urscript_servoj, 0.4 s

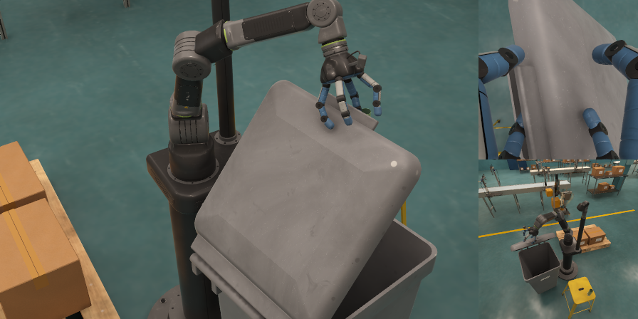R joints 27 22 85 67 126 -86 1, 531 206 1266, 61 -6 -79, -58 -72 -39, 97, tips 0 -57 147, 57 0 147, 0 57 147, -56 0 147. Camera 1562 -626 2183, -70 36 -62, 48 88 -4
servoj([0.4627, 0.3879, 1.4749, 1.1743, 2.2035, -1.4947, 0.0144])
rq_move(90)
set_thumb([0.000, -0.057, 0.147])
set_index([0.057, 0.000, 0.147])
set_middle([0.000, 0.057, 0.147])
set_ring([-0.056, 0.000, 0.147])

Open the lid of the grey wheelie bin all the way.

servoj([0.7088, 0.4654, 1.6118, 0.9220, 2.3617, -1.5646, -0.2016])
rq_move(89)
set_ring([-0.050, 0.002, 0.146])
